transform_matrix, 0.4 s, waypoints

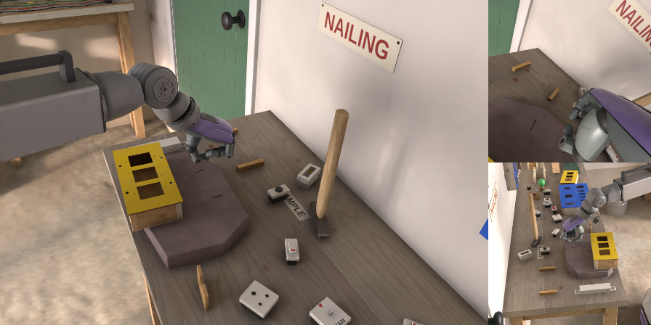R 748 189 100, -1 0 -100, 100 1 -1, 0, tips 18 35 104, 19 60 104, 6 36 86, -8 32 78, -18 33 70. Base. Camera 502 -407 601, 37 69 -62, 89 -45 3
matrix: -0.014 1.000 -0.006 0.748 1.000 0.014 0.000 0.189 0.001 -0.006 -1.000 0.100; gripper: 0.000; thumb: 0.018 0.035 0.104; index: 0.019 0.060 0.104; middle: 0.006 0.036 0.086; ring: -0.008 0.032 0.078; little: -0.018 0.033 0.070
base: 0.000 0.000 0.000

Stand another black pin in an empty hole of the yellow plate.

matrix: -0.322 0.947 -0.007 0.746 0.947 0.322 0.002 0.200 0.004 -0.006 -1.000 0.098; thumb: 0.017 0.035 0.104; index: 0.019 0.061 0.104; middle: 0.006 0.035 0.086; ring: -0.008 0.031 0.078
